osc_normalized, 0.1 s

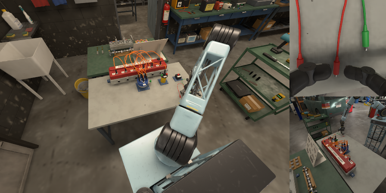R 441 -551 27, -3 -5 -100, -39 -92 6, 19, tips 0 -22 158, 30 125 157, 0 20 160, -30 125 157. Base. Camera 5 170 974, 53 -27 -81, -45 -89 0

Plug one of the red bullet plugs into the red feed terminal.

[0.000, 0.000, -0.034, 0.000, 0.000, 0.000, 0.75, 0.000, 0.000, 0.000, 0.000, 0.000, 0.000, 0.000, 0.000, 0.000, 0.000, 0.000, 0.000, 0.000, 0.000, 0.000]
